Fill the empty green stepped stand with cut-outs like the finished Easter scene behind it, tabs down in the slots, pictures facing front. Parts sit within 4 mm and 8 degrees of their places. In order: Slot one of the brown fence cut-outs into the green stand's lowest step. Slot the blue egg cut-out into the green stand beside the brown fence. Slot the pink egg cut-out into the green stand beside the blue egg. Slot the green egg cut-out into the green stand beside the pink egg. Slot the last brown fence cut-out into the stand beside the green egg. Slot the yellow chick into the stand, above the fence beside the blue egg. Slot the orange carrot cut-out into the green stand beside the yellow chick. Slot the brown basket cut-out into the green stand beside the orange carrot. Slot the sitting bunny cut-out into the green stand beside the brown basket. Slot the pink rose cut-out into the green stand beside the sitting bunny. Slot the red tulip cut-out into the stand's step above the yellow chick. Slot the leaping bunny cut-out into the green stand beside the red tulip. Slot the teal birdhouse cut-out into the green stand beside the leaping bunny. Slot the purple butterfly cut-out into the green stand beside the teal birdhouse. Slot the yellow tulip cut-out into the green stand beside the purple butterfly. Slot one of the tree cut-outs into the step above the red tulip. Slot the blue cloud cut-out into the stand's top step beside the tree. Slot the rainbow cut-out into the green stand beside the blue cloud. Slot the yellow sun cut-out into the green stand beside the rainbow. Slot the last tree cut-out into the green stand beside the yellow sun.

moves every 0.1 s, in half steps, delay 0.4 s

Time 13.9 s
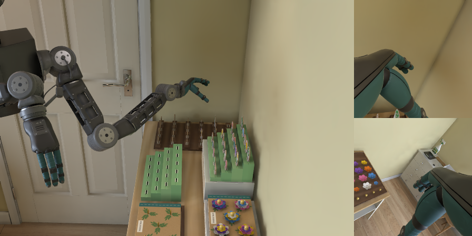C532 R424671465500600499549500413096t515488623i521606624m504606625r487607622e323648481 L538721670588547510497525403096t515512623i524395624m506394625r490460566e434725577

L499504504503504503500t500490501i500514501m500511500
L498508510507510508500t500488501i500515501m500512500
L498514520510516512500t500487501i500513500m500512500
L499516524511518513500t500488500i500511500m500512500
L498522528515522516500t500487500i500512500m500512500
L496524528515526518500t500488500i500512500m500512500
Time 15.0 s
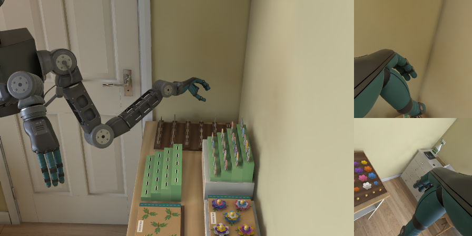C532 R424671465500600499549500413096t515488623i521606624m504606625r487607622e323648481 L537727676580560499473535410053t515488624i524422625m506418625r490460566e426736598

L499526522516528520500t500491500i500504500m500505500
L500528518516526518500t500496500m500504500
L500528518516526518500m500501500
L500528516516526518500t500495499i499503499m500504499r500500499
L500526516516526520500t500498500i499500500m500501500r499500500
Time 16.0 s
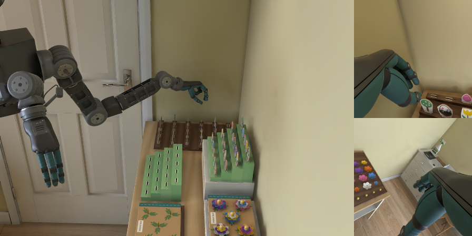C532 R424671465500600499549500413096t515488623i521606624m504606625r487607622e323648481 L537742686551585490425539447014t515468624i523439625m506438625r490460566e413735642

L501532506514526520500
L500532508516526520500
L503532505516526518500
L503532503516528518500
L502532500516526518500
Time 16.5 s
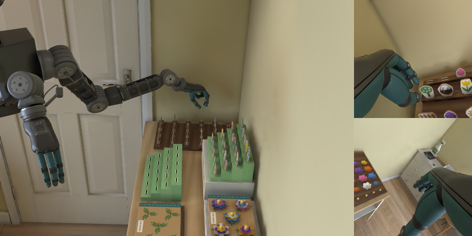C532 R424671465500600499549500413096t515488623i521606624m504606625r487607622e323648481 L536751688534594492409531473016t515469624i524437625m506438625r490460566e413727656

L502528502515522518500
L502526500511518515500
L502518500507510508500
L500512498
L498506498500500500500
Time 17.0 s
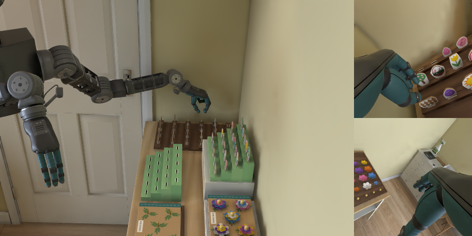C532 R424671465500600499549500413096t515488623i521606624m504606625r487607622e323648481 L536760690517598501402517498016t515469624i524437625m506438625r490460566e418720664

hold
hold
hold
hold
L503506503
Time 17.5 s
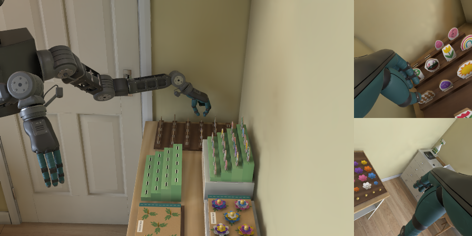C532 R424671465500600499549500413096t515488623i521606624m504606625r487607622e323648481 L536763690512599504401512505016t515469624i524437625m506438625r490460566e421717665

L505512503500500498500
L505522503
L503530503500502498500
L502534502
L500532500t500495500i500505500m500505500
L500526498
L500518500t500495500i500505500m500505500
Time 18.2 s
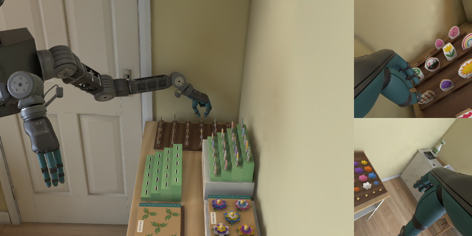C532 R424671465500600499549500413096t515488623i521606624m504606625r487607622e323648481 L537765690513599504401513505016t515469624i524437625m506438625r490460566e422718664

Lt500495500i500506500m500506500
L500502502t500495500i500505500
Lt500495500i500506500m500506500
Lt500498499i500502499m500501499
Lt500494498i499503499m500503498r500500499
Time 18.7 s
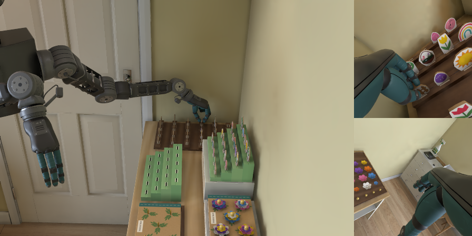C532 R424671465500600499549500413096t515488623i521606624m504606625r487607622e323648481 L538773690514599504401513506007t515464624i524442625m506443626r490460566e423718662

Lt501489496i498504498m500504497r500500497
Lt501488496m500505497
L500490500t501488496i499506498m500506497r500500497
L500478500r500500497
L500456500
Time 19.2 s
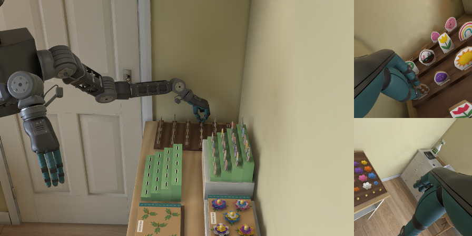C532 R424671465500600499549500413096t515488623i521606624m504606625r487607622e323648481 L538773690514599504401513506000t515462625i524447626m506446626r490460566e423718662

L498436498r500500497
L494416490
L485410482r500500497
L474426468500498500500
L463452455
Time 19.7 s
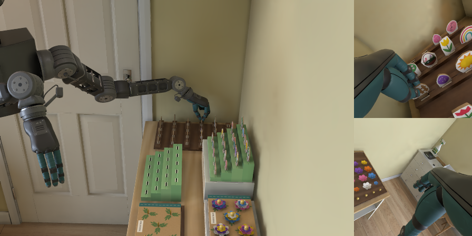C532 R424671465500600499549500413096t515488623i521606624m504606625r487607622e323648481 L537768690514599504401513506000t515461624i524447626m507447625r491460561e422718663

L450484438500498502500r499499498
L440504427
L432516417500498502500
L429520414t502488496r500498499
L429520413500498502500
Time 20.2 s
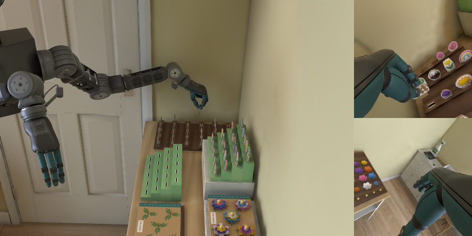C532 R424671465500600499549500413096t515488623i521606624m504606625r487607622e323648481 L532750684514599505401514505000t515461624i524447626m507447625r491460558e414718667

L431518413
L429518413498498502500
L429518414
L429518414500498500500
L429518414e432508464
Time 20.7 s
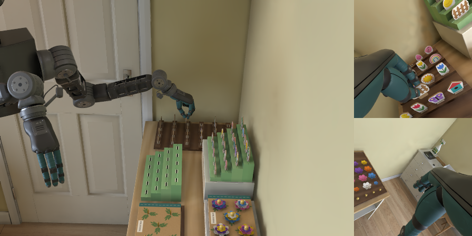C532 R424671465500600499549500413096t515488623i521606624m504606625r487607622e323648481 L515753664513599505401513503000t515461624i524447626m507447625r490457556e397726661

L429518413500498502500e435486496
L430518417500498502500e441468524
L432518419e451462534
L433522422e462464533
L447532435e477468532
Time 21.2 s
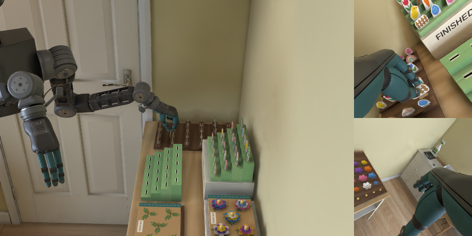C532 R424671465500600499549500413096t515488623i521606624m504606625r487607622e323648481 L497757641513599505401513502000t515461624i524447626m507447625r490457555e378731651

L464540457e492474529
L482536480e503482523
L493528492e506488518
L498516498e506494510
Le503498503
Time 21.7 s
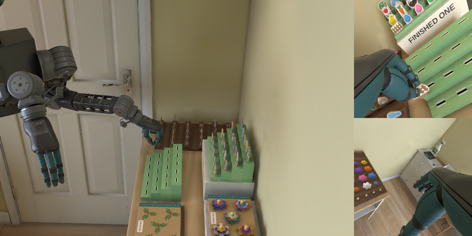C532 R424671465500600499549500413096t515488623i521606624m504606625r487607622e323648481 L480763621512599505401512501000t515461624i524447626m507447625r490457555e367723657

hold
hold
hold
hold
L500500500500502500500e506492510
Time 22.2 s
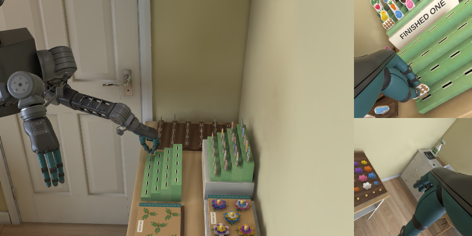C532 R424671465500600499549500413096t515488623i521606624m504606625r487607622e323648481 L477769618512599505401512501000t515461624i524447626m507447625r490457555e367721661

L498502498500504500500e510486521
L498504498e513486523
L500506498e513490517
L500508500e507494508
L500510500
L500514500
L500514500
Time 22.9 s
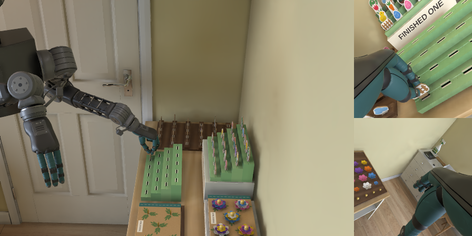C532 R424671465500600499549500413096t515488623i521606624m504606625r487607622e323648481 L477769618512599505401512503000t515461624i524447626m507447625r490457555e369719664

L500510500
hold
L500502500
hold
hold
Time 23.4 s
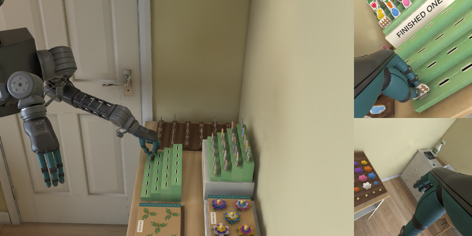C532 R424671465500600499549500413096t515488623i521606624m504606625r487607622e323648481 L477772618512599505401512503000t515461624i524447626m507447625r490457555e370718665

Lt501493498i499503499m499503499
Lt500499500i500501500m500501500
Lt500502500i500498500m500498500
Lt500504500i500496500m500496500
Li500496500
Lm500498500
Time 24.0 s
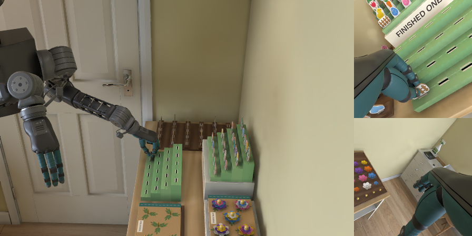C532 R424671465500600499549500413096t515488623i521606624m504606625r487607622e323648481 L477773618512599504401512503000t515461624i524447626m506447626r490457555e369718664

Lt500500499m500499500r500502504
Lt500499500r500501505
Lr500500506
L498500500r500501506
L496496499r500501505
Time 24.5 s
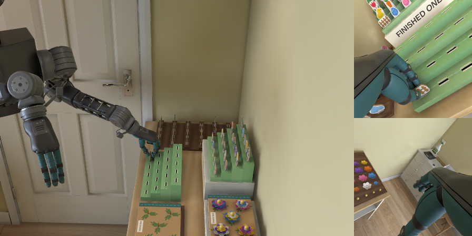C532 R424671465500600499549500413096t515488623i521606624m504606625r487607622e323648481 L477773618512599505401512503007t515465625i524442626m506443626r490457556e369718664

L496492499r500502504
L500484500t500505500i499496500m500495500
L502470500
L506460510m500496500
L519460527500502500500
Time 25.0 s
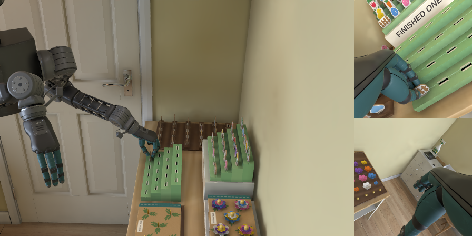C532 R424671465500600499549500413096t515488623i521606624m504606625r487607622e323648481 L477772618512599505401512503006t515464625i524442626m506442626r490459565e369718664

L536468549498502500500
L554478571
L564488588496502499500e542456548
L569494593e546452549
L566498591496502499500
